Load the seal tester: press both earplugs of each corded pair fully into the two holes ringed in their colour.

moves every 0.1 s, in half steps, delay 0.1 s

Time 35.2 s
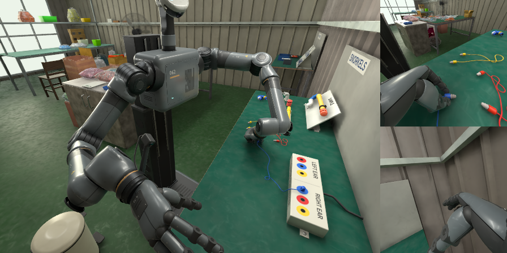C531 R506579295585552496516467407096t517487622i529606623m506607625r482607621e405596380 L591638441549584523561485422001t516468624i524444625m506457575r487460566e588547477

Lt502491497i500507497
Lt502490497i500508497m500500497r500500497
Lt502494498i500505498m500500497r500500497
Li500504499m500500497
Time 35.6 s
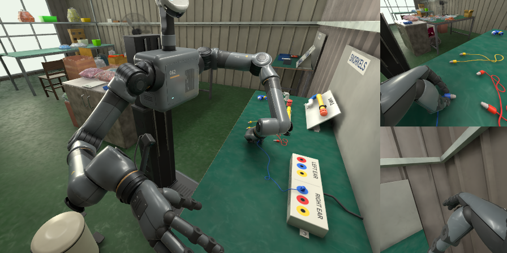C531 R506579295585552496516467407096t517487622i529606623m506607625r482607621e405596380 L591638441550584523561485422000t516467623i524444625m506456571r487460563e588547477

L500502500m500500497r500500497
Lt501495499r500499498
Lt501494499i499506498
Lt501493499i499507498m500499498r500499499
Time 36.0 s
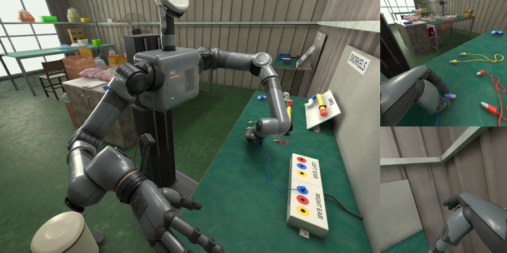C531 R506579295585552496516467407096t517487622i529606623m506607625r482607621e405596380 L591638441550584523561485422001t516467623i524444625m506456568r487459560e588547477

Lt502492498r500499499
Lt502490498i499509497m500500498r500499498
Lt502489497i499510496m500500498r500499498
Li499511496m500499498
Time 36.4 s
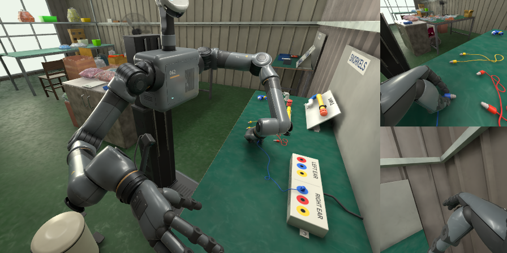C531 R506579295585552496516467407096t517487622i529606623m506607625r482607621e405596380 L590638441550584523561485422000t516467624i524444625m506456566r487458558e588547477

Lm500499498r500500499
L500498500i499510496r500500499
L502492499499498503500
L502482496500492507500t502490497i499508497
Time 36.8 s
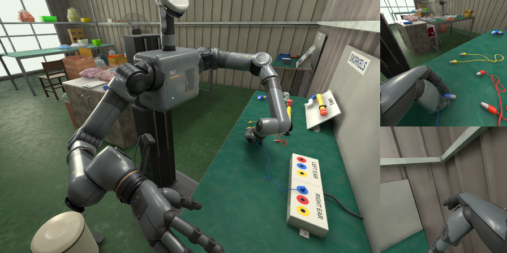C531 R506579295585552496516468407096t517487622i529606623m506607625r482607621e405596380 L591637441549584523562486423001t516467624i524445625m506455564r486457557e588547477

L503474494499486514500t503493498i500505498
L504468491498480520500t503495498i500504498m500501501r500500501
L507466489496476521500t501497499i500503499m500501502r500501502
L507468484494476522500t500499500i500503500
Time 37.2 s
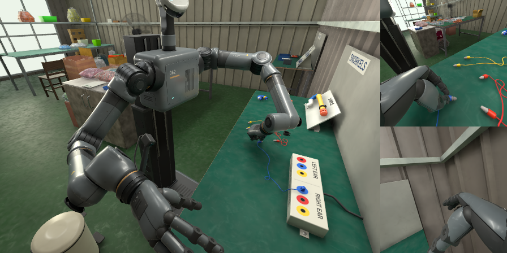C531 R506579295585552496516467407096t517487622i529606623m506607625r482607621e405596380 L591631439533590528574493433000t518462622i524448623m506456565r487458557e589546480

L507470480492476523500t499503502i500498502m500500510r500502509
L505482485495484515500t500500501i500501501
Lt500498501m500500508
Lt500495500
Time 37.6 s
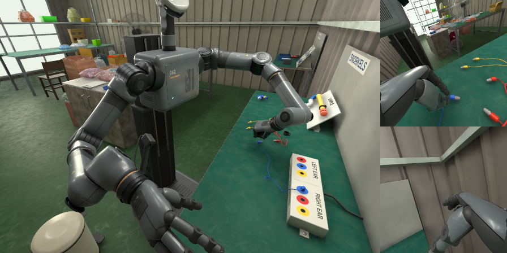C531 R506579295585552496516467407096t517487622i529606623m506607625r482607621e405596380 L591627436520594528582500442000t517463623i524449625m506456574r487460566e589547481

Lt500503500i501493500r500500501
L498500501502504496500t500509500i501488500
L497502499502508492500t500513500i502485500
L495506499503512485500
